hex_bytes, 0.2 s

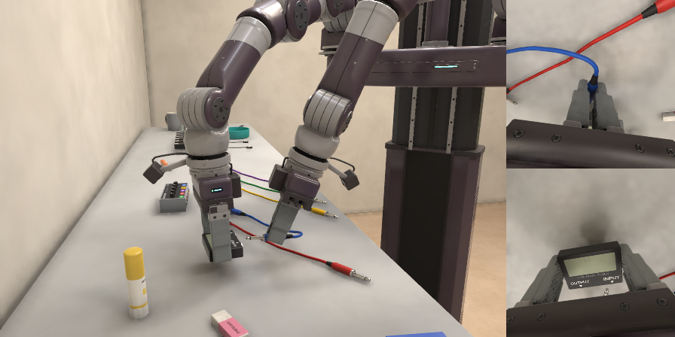R -67 285 610, 4 100 1, -29 0 96, 75. L 35 283 641, -37 93 3, 1 3 -100, 11. Camera 332, -1 25 97, 100 2 0

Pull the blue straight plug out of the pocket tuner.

8207FE8FF8007F97964FF84581B8F17F4817878FFF
